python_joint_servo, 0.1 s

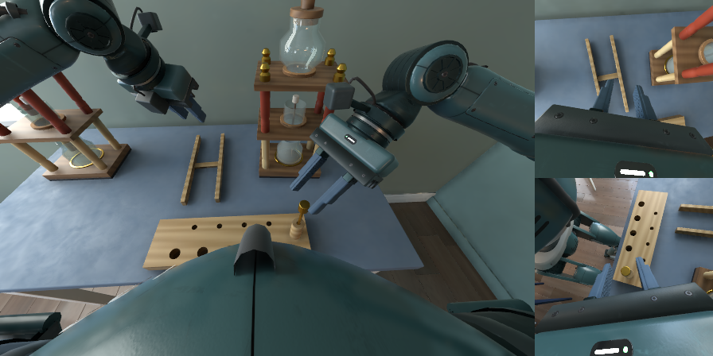R joints 80 55 -65 132 122 -75 -40, 271 -78 187, -28 58 -77, 90 44 1, 42. L joints 91 47 -69 117 78 -89 48, 478 146 220, 47 -18 -86, -34 -94 0, 36. Torso joints 229. Base. Head -3 50. Camera 106 -4 432, 64 -3 -77, -5 -100 0
right.servo_j([1.396, 0.963, -1.131, 2.297, 2.129, -1.307, -0.692])
right.gripper.move(0.042)
left.servo_j([1.597, 0.829, -1.203, 2.044, 1.366, -1.555, 0.836])
left.gripper.move(0.036)
torso.move(0.229)
base.move(0.000, 0.000, 0.000)
head.move(-0.051, 0.873)

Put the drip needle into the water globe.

right.servo_j([1.381, 0.967, -1.139, 2.302, 2.113, -1.298, -0.701])
right.gripper.move(0.038)
